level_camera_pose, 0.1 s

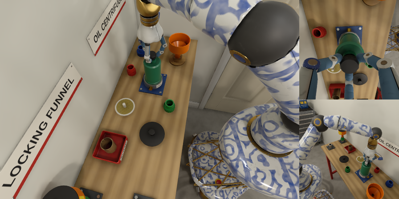R -19 470 484, -1 100 0, 70 0 -72, 34, tips 0 -24 146, 22 13 147, -22 12 146. Base. Camera 665, -5 86 50, 100 6 0
R495617371499600500570500428034t500500500i500500500m500500500 B500500500

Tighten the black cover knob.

R495617371500600500565500424035t500498500m499500500
